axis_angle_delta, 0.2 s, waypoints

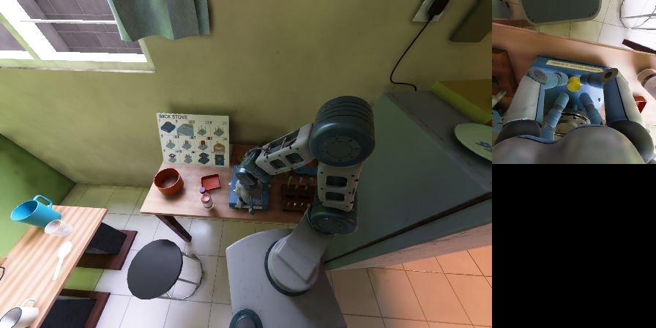R 348 71 85, 14 -3 -99, 76 64 8, 38, tips 0 -28 157, 28 0 158, 0 29 158, -28 0 157. Base. Head -11 52. Camera 12 148 774, 60 -12 -79, -19 -98 0

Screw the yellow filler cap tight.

position: 0.1 0.1 0.0; rotation: -0.14 0.05 0.99 27.8; thumb: 0.0 0.1 0.0; index: 0.0 0.0 -0.1; middle: 0.0 0.0 0.0; ring: 0.0 0.0 0.0
base: 0.0 0.0 0.0
head: 0.1 0.0
